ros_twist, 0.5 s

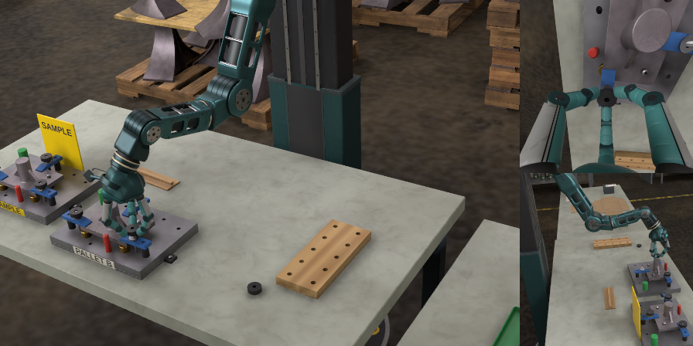R 551 -80 96, -1 0 -100, -93 37 1, 26, tips 0 -20 152, 19 11 152, -19 11 152. Base. Camera 1514 1020 1080, -68 -51 -52, -56 82 -8

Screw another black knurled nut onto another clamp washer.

twist: {linear: {x: 0.001, y: 0.001, z: -0.011}, angular: {x: 0.00, y: 0.00, z: 0.00}}
gripper: {position: 0.011}
thumb: {thumb_x: 0.000, thumb_y: 0.000, thumb_z: 0.000}
index: {index_x: 0.000, index_y: 0.000, index_z: 0.000}
middle: {middle_x: 0.000, middle_y: 0.000, middle_z: 0.000}
cmd_vel: {linear: {x: 0.000, y: 0.000}, angular: {z: 0.000}}
